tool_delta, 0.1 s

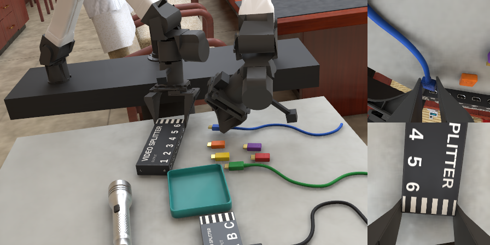R -88 493 939, -5 97 -22, -98 -1 17, 70. L 40 489 889, -62 72 30, -18 24 -95, 21. Camera 513, -5 47 88, 99 11 0

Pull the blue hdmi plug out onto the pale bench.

R500500500500500500490 L504503507498500504495
